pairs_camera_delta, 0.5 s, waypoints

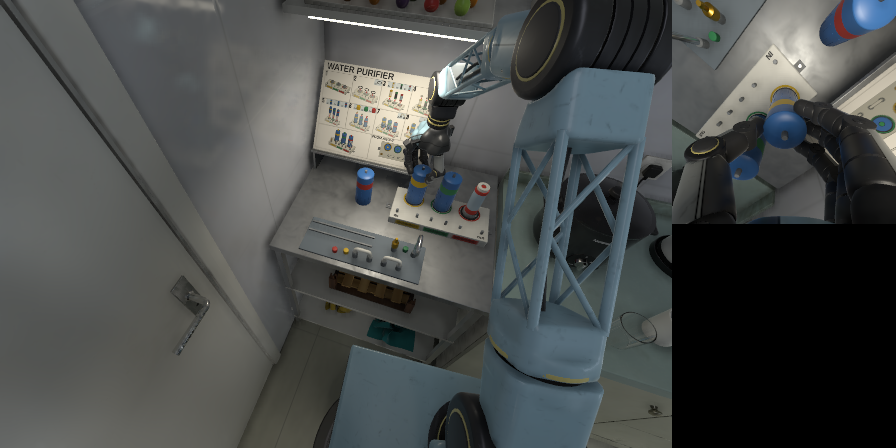R 280 -172 990, 0 60 80, -40 -73 55, 51, tips 0 -36 175, 30 20 175, 0 38 178, -30 25 176. Base. Camera 1674, 0 -59 -81

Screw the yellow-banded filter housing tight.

position x=+2 y=-6 z=+5 rotation rx=+0.4 ry=+33.8 rz=+44.8 grip=-15 thumb thumb_x=+0 thumb_y=+30 thumb_z=-10 index index_x=+0 index_y=-1 index_z=-1 middle middle_x=+0 middle_y=-18 middle_z=-4 ring ring_x=+0 ring_y=-5 ring_z=-2 | base forward=+1 left=+0 turn_left=-0.1
